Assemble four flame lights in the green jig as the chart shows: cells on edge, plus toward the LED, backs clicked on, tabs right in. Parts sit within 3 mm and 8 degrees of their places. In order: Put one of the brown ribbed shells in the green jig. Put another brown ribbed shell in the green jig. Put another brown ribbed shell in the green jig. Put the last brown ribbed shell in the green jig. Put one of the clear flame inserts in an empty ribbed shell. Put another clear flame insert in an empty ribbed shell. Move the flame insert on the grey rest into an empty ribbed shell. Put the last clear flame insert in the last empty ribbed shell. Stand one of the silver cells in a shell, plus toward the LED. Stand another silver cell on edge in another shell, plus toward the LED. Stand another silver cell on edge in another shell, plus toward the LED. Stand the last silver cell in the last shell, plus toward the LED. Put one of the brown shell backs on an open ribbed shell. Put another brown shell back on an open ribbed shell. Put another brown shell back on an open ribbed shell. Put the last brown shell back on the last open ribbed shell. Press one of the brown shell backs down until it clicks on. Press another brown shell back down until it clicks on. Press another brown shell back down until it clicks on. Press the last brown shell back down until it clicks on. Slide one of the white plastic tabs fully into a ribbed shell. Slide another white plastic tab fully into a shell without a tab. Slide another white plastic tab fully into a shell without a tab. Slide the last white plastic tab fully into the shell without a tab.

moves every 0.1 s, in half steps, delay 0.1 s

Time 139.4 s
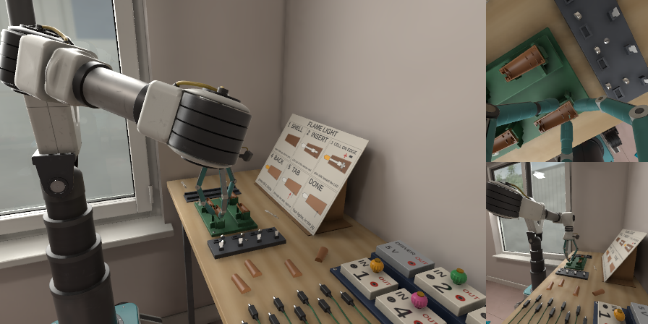C519 R478606457500600500437500422022t500482699i514508699m485508700e482524366

hold
hold
R498508502499502504500
R501520504499502508500
R501528504499502508500
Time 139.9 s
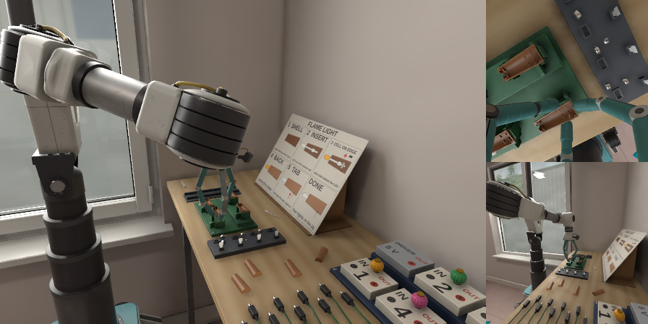C519 R478607456499600500437499422022t500482699i514508699m485508700e482524366

R499526504
R496516502
hold
Ri498499500m502499499
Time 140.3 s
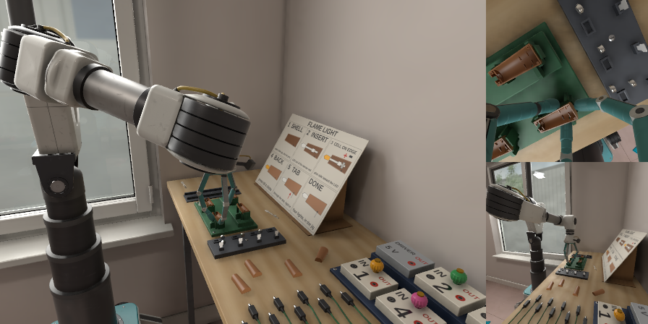C519 R478611457496600500437497423021t500483699i515509699m485508700e482526367

Ri498498499
hold
Rm502500499
hold
R498498502
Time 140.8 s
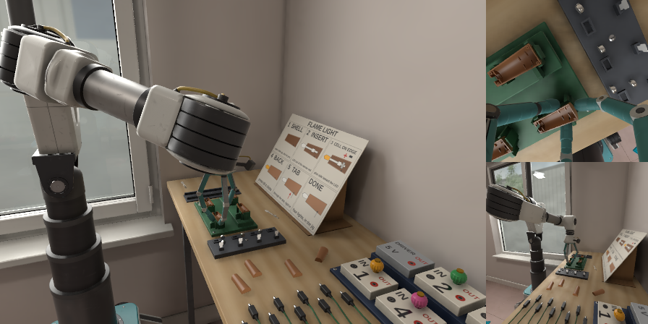C519 R478612457496600500437497423021t500483699i515509699m486507699e482526367

R499498504
hold
Rm502500500
Ri498498500
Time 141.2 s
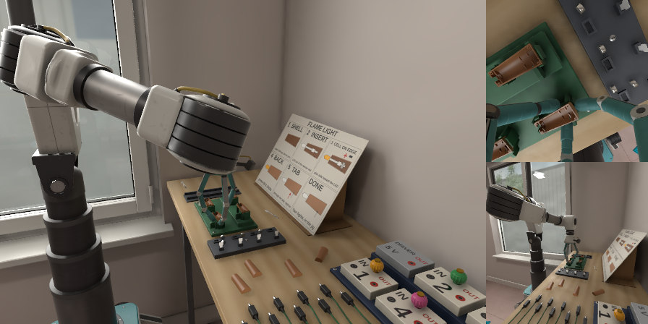C519 R478612457496600500437497423021t500483699i515509699m486508699e482526367

hold
Ri497498499m502500500
Ri498499499m501500500
Rt500499500i500500499m500499500
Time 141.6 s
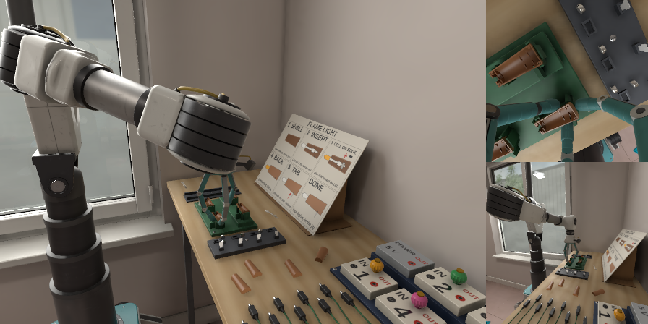C519 R478612457496600500437497423021t500483699i515510699m486508699e482526367

Ri501500500m499500500
Rt500498500i502501500m498501500
Rt500498500i502501500m497502500
Rt500498500
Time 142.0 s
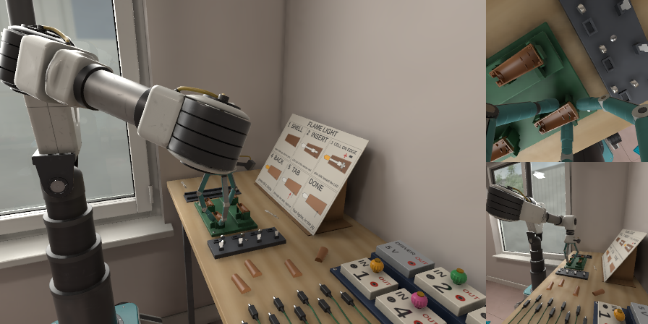C519 R478612457496600500437497423025t500481699i517511699m485509699e482526367

Rt500498500m498501500
Rm498501500
R498488500t500499500
R496470501e501480492
R498462500e503474492
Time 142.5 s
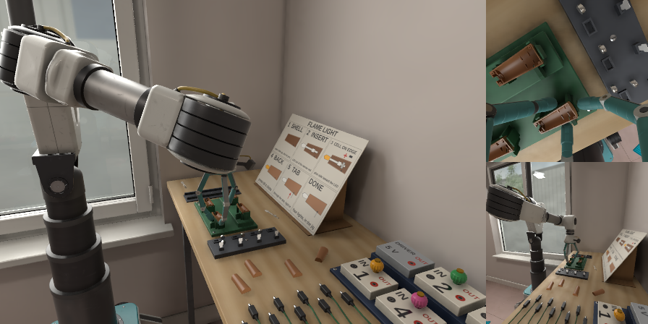C519 R478611457496600500437497423030t500479699i518511699m482511699e482526367

Ri501500500
Rt500499500
hold
R496496501
hold
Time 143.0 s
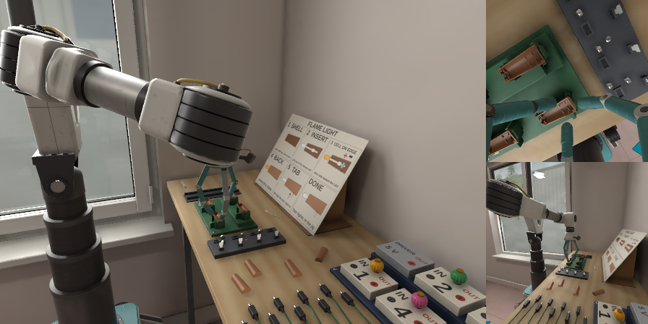C519 R478607457496600500437497423031t500478699i519511699m481511699e483523367

R497490504496500499500t500497500i503501500m497502500
R497478506487500494500
R494474515472498486500
R489476522455496478500
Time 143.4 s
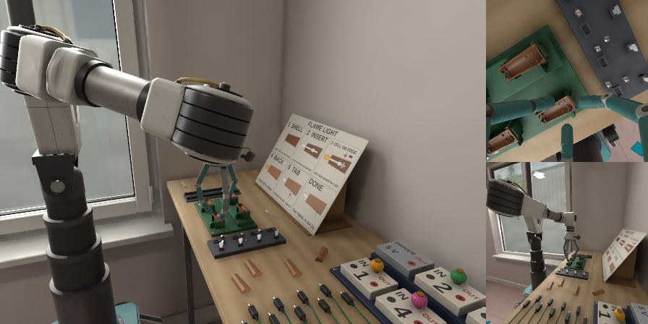C519 R478606457497600497437496423036t500475699i521512699m479512699e484523369

R487486526442494473500e552480671
R487494528438492470500e546450700
R489498524442492471500e531432692
R492500517453494476500e514434657
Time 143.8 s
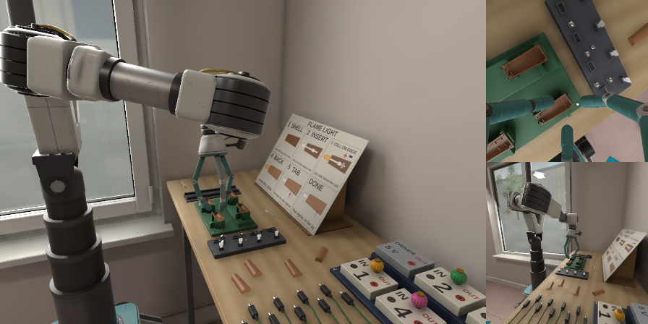C519 R478603459511594468438482424037t500475699i522512699m479513699e492519395

R495500509468498484500e502452609
hold
hold
hold
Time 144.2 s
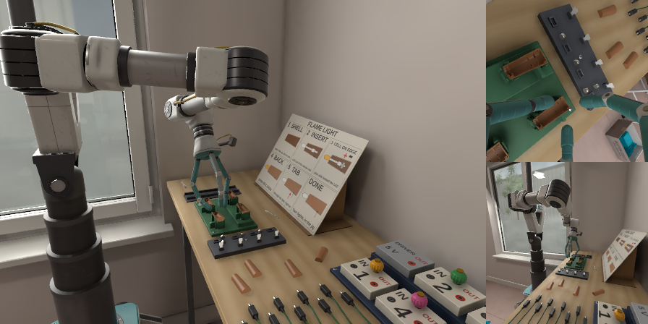C519 R478602460522582448437472428037t500475699i522512699m478513699e494510418

hold
hold
R498512502501500504500e500492502
R498526500499500506500e500484512
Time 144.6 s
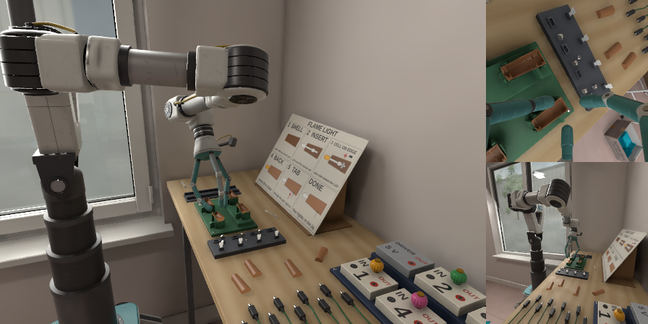C519 R478602459522582448437472428037t500475699i522512699m478513699e494509418

R500536500499500506500
R500534502
R498524502
R498510500500500502500
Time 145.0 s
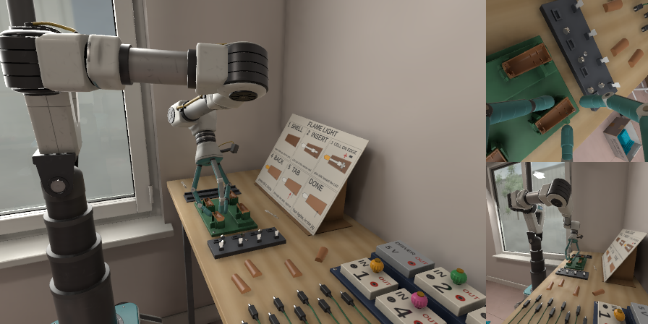C519 R478608460519583447438469428037t500475699i522512699m478513699e494509420

hold
hold
hold
Rt500504500i497498500m504497500
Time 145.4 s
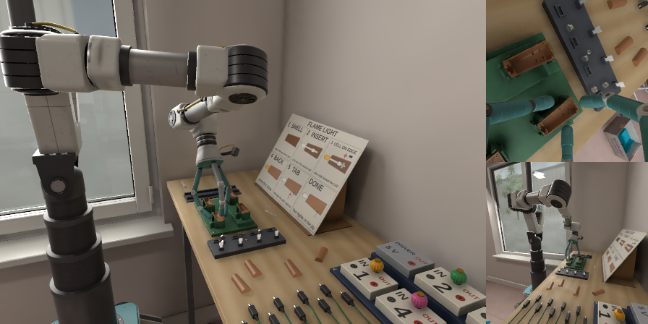C519 R478609459518583447438468428037t500475699i522512699m478513699e494510420

hold
Rt500504500i497498500m504498500
Rt500504500i497499500m504498500
Rt500504500i497499500
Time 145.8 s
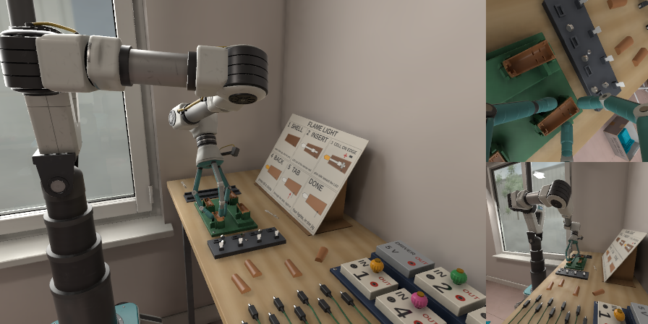C519 R478609459518583448438469428028t500480699i518510699m483510699e494510420

Ri497499500
Rm503498499
hold
R498490500502500500500t500502500i498499500m504497499
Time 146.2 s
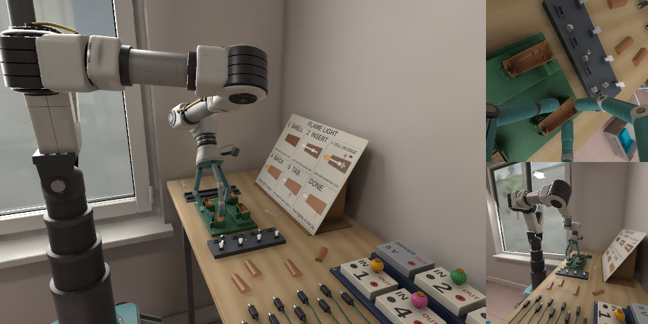C519 R478609459518583448438469428023t500482699i515509699m485509699e494510420

R498476500504502499500t500503499
R498470498510504499500
R497474494518506500500m502497499
R497486494518506500500m502496499
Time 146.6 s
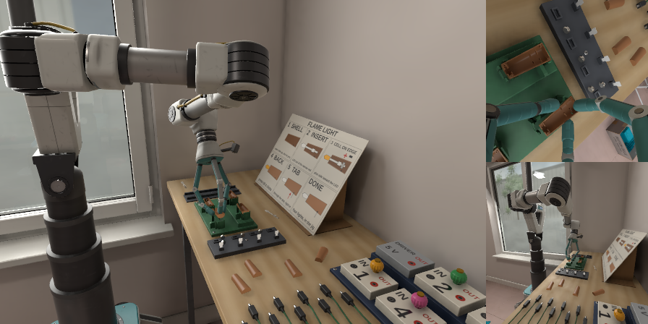C519 R478606459518585450437471428020t500483699i513508699m486509699e494508418

R498494496512504500500
hold
hold
hold
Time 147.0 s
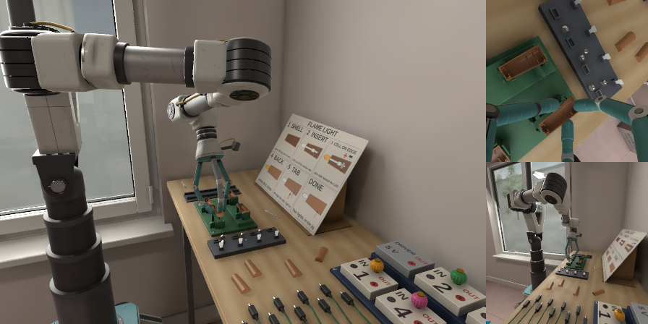C519 R478605459517588456435476428020t500483699i513508699m486509699e495507411

hold
R498508502502504500500
R498520502502506502500
R498526502502506502500
R498526500502504502500
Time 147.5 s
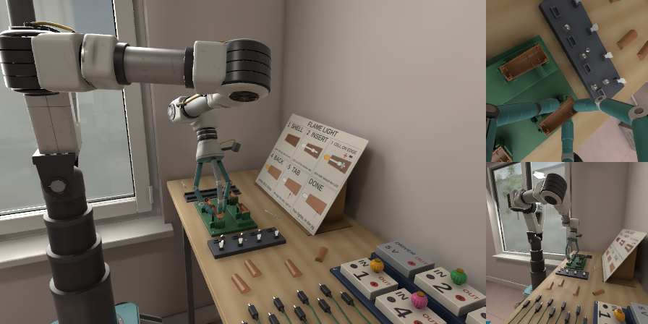C519 R478607459516589457434477429020t500483699i513508699m486509699e494508411

R496516502
hold
R498500502
hold
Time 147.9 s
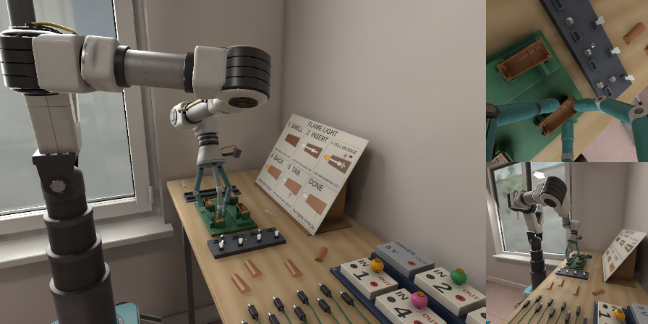C519 R477611459514589457433477430020t500483699i513508699m486509699e494510411

hold
Rt500501500m501498500
Rt500499500m500499500
Ri501501500m499500500
Rt500498500i502501500m498501500
Rt500498500i503502500m498501500
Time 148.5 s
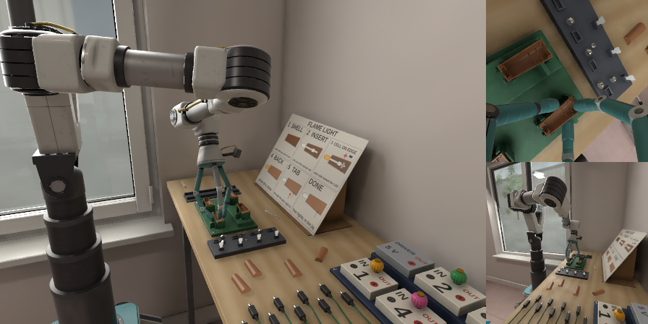C519 R477611459514589457433477429022t500482699i514508699m485510700e494510411

Rt500498500m498501500
Ri503501500m497501500
Rt500499501
R496488501i502501501
R496470501t500499500
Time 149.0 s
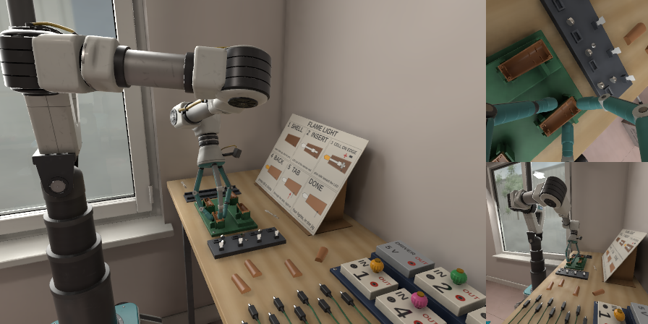C519 R478611460514589457433477429029t500479699i518510699m482511700e494510411

R498462500m500499500
R498472500
hold
hold
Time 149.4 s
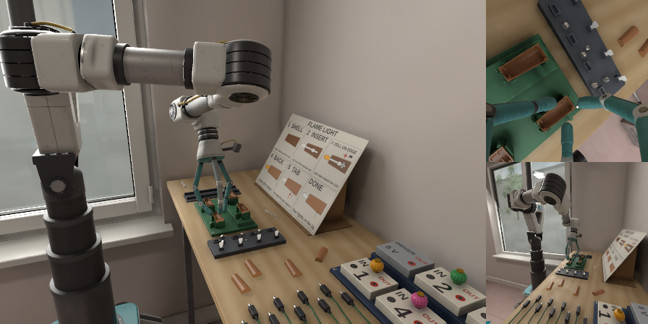C519 R477606459514589458433477429031t500478699i519511700m481511700e495507410

hold
R490488515505498505500t500502500i497498500m503498500
R480478531509496511500t500505500i495497500m505497500
R467474553515494520500i495497500m505497500
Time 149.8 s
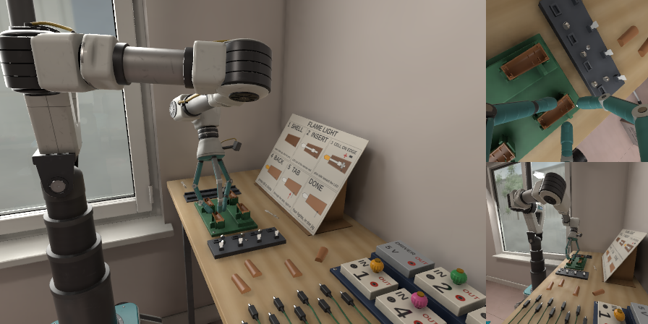C519 R477605461513590459434477429027t500480699i517510700m483510700e495507410

R454476568519492526500t500505500i495497500m504498500e500496502
R448484581526492531500t500502500i497498499m503498499e499506506
R445494588528490533500t500503499i496498498m504498498
R446512584528490531500t500501500i498499500m502499500
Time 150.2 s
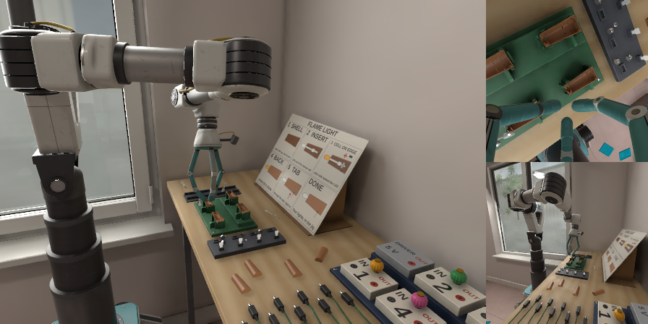C519 R469602473500596471441477423015t500485699i511507699m488507699e494506411

R452528577528492529500t500502500i497498500m503499500
R461538559521494521500t500501500i498499500m502499500
R473540542516496514500i502501500m498501500
R483526522t500499501i503502501
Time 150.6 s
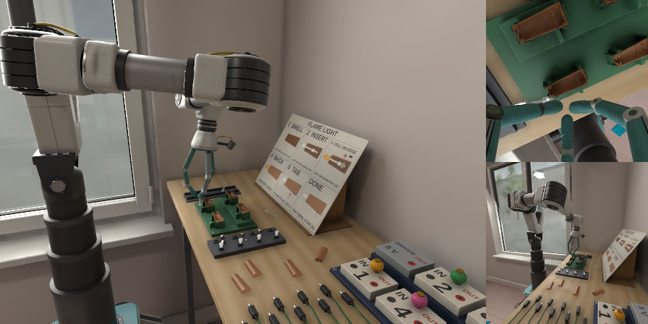C519 R460607486486598484448479417009t500487699i508505699m491505699e494513412

R491514509504498503500
hold
hold
hold
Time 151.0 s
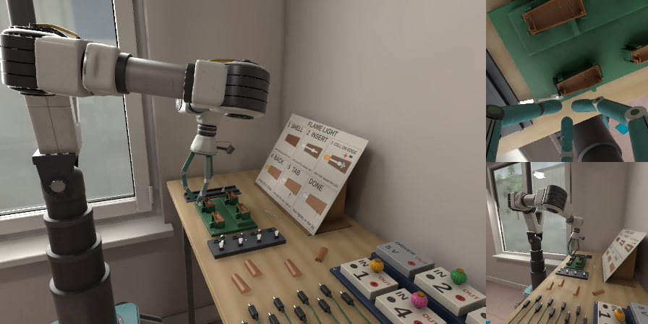C519 R459610489484598487450480416014t500486700i511507700m488507699e494516412

R498516500500502500500
R498534500
R498532500
R496518502
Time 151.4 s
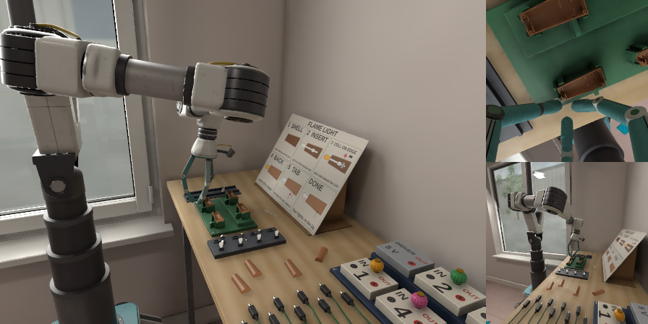C519 R459614489483598487449480416014t500487700i511507700m488507699e493518412

R485506506
R473506510
R475504509t500495502
R482502504t500494502
